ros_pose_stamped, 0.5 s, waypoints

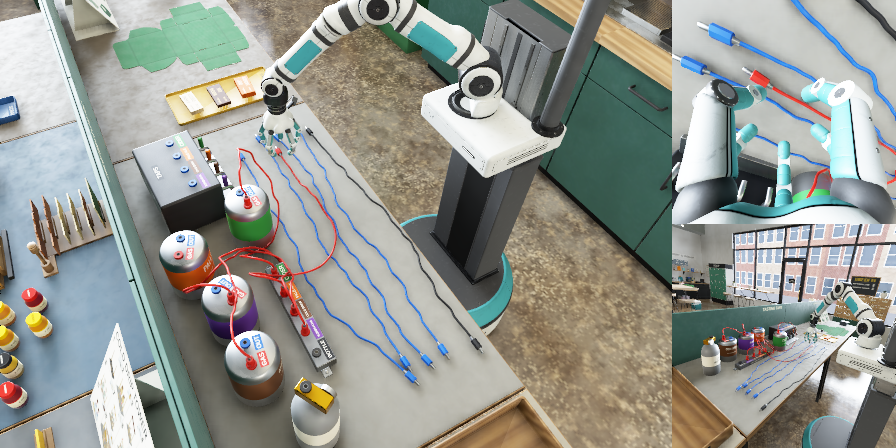R 549 -341 86, 0 0 -100, 36 93 0, 74, tips 0 -45 147, 43 -14 147, 27 36 146, -26 36 147, -43 -14 147. Base. Camera 1008 910 1285, -30 -56 -78, -88 47 0
pose: {position: {x: 0.5485, y: -0.3405, z: 0.0857}, orientation: {x: -0.185, y: -0.983, z: 0.000, w: 0.001}}
gripper: {position: 0.0742}
thumb: {thumb_x: 0.0000, thumb_y: -0.0455, thumb_z: 0.1471}
index: {index_x: 0.0431, index_y: -0.0135, index_z: 0.1465}
middle: {middle_x: 0.0267, middle_y: 0.0363, middle_z: 0.1464}
ring: {ring_x: -0.0261, ring_y: 0.0363, ring_z: 0.1468}
little: {little_x: -0.0427, little_y: -0.0136, little_z: 0.1469}
base: {forward: 0.0000, left: 0.0000, turn_left: 0.000}

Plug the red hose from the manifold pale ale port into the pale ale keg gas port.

pose: {position: {x: 0.5388, y: -0.3474, z: 0.0471}, orientation: {x: -0.173, y: -0.985, z: 0.000, w: 0.002}}
gripper: {position: 0.0496}
thumb: {thumb_x: 0.0000, thumb_y: -0.0319, thumb_z: 0.1471}
index: {index_x: 0.0300, index_y: -0.0096, index_z: 0.1465}
middle: {middle_x: 0.0188, middle_y: 0.0259, middle_z: 0.1464}
ring: {ring_x: -0.0181, ring_y: 0.0247, ring_z: 0.1468}
little: {little_x: -0.0287, little_y: -0.0098, little_z: 0.1469}
